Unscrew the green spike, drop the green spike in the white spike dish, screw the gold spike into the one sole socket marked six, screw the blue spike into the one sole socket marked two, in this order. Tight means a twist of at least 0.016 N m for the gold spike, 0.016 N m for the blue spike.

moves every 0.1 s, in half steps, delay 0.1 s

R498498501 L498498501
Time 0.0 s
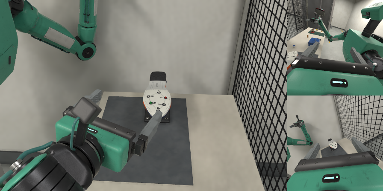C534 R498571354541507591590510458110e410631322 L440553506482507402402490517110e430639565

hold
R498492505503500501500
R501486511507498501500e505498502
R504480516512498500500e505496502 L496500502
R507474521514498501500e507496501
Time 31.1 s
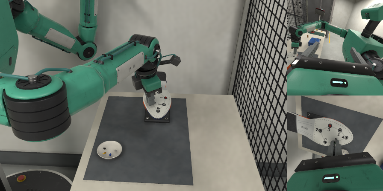C534 R509634442509598518555510417005e457569352 L440553507482507402402490517110e430639566

R497498499495434487500
R497498499497476495500
hold
hold
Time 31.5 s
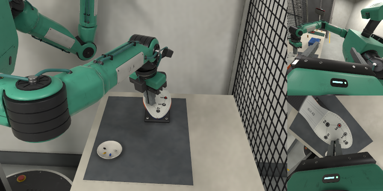C534 R509634442510598518577504437005e457569352 L440553507482507402402490517110e430639566

R497498499502500499514
R497498499502500499507
R497498499500500500500
hold
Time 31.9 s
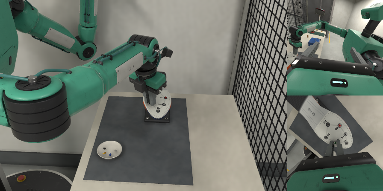C534 R509634442510598519577504437012e457570351 L440553507482507402402490517110e430639566

R499498498503524505500
R498498496508568514500e501498502
R496498497511598519500
R497498499512608521500e501498502
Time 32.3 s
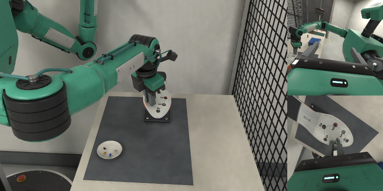C534 R509633442509598519545513411012e457569351 L440553507482507402402490517110e430639566

R497500499512612521500
R499498498512612521500e499496503
R496500497512612521500 Le507504501
R499496498512612521500
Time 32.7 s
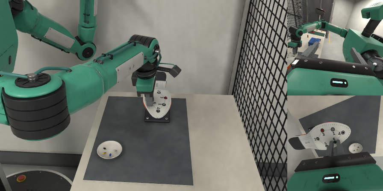C534 R509634442510598519464521409012e457568351 L440554507482507402402489517110e430640566

R499496498512612521500
R496502497512610523500
R497498499512610521500e502500504
R497498499512612521500
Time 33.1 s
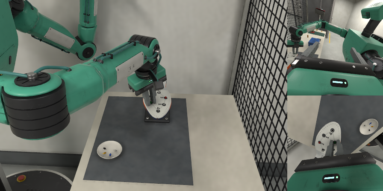C534 R509634442510598519407516467012e457568351 L440553507482507402402490517110e430639565

R497498499512612521500e502496504
R497500499512610523500e502494504 Le503502501
R499498498512612521500
R498498496512612521500
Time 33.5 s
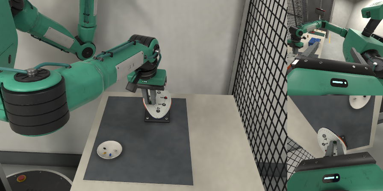C534 R509634442510598519411500546012e457566352 L440554507482507402402490517110e430639565

R499496498512610521500e502496504
R497498499512610523500
R497498499513610520500e500490504
R496500497512610521500
